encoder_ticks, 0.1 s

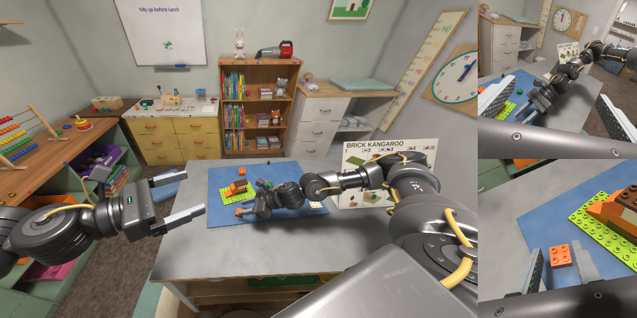R joints 64 63 -100 124 -11 -18 -111, 468 -196 840, 46 65 -61, 81 -58 -1, 40. L joints 61 36 -51 142 -39 -16 -83, 379 -21 1133, 14 -98 -13, -99 -15 7, 110. Torso joints 701. Base. Camera 128 -34 1412, 71 -30 -64, -39 -92 0
2777,2761,906,3456,1925,1846,780,40,2740,2453,1465,3666,1609,1862,1105,110,701,0,0,2048

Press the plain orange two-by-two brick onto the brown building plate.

2776,2761,906,3454,1927,1848,777,40,2739,2452,1464,3666,1609,1862,1105,110,701,0,0,2048
